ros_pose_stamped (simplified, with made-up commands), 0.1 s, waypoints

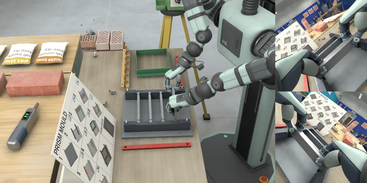R 415 18 84, 12 25 -96, 98 -19 7, 4, tips 13 32 104, 17 50 105, 3 47 106, -10 44 102. L 464 129 85, -5 -29 -96, -88 47 -10, 4, tips 13 -31 105, 17 -48 105, 3 -47 105, -10 -44 103. Base. Camera 996 1094 1065, -28 -73 -63, -92 40 -5
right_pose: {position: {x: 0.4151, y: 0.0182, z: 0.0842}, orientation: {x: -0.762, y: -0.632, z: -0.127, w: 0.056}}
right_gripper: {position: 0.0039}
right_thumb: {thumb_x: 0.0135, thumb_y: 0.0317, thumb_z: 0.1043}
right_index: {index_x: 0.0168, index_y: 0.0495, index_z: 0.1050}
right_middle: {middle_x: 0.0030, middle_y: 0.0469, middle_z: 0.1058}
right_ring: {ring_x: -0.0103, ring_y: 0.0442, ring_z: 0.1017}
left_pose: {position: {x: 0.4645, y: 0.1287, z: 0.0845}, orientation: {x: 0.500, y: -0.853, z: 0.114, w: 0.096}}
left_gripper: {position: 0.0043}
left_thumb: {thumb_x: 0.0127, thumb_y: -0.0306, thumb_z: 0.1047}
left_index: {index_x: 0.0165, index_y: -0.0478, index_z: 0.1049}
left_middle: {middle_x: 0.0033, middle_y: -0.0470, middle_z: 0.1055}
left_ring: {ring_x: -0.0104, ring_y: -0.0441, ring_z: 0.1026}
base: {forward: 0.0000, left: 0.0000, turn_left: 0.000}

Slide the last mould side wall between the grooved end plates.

right_pose: {position: {x: 0.4137, y: 0.0182, z: 0.0818}, orientation: {x: -0.763, y: -0.632, z: -0.126, w: 0.057}}
right_gripper: {position: 0.0000}
right_thumb: {thumb_x: 0.0082, thumb_y: 0.0558, thumb_z: 0.0923}
right_index: {index_x: 0.0167, index_y: 0.0352, index_z: 0.0991}
right_middle: {middle_x: 0.0041, middle_y: 0.0384, middle_z: 0.1010}
right_ring: {ring_x: -0.0099, ring_y: 0.0406, ring_z: 0.1002}
left_pose: {position: {x: 0.4622, y: 0.1303, z: 0.0823}, orientation: {x: 0.500, y: -0.853, z: 0.113, w: 0.096}}
left_gripper: {position: 0.0000}
left_thumb: {thumb_x: 0.0082, thumb_y: -0.0574, thumb_z: 0.0918}
left_index: {index_x: 0.0165, index_y: -0.0342, index_z: 0.0990}
left_middle: {middle_x: 0.0040, middle_y: -0.0403, middle_z: 0.1010}
left_ring: {ring_x: -0.0093, ring_y: -0.0363, ring_z: 0.0983}
base: {forward: -0.0001, left: 0.0001, turn_left: -0.001}
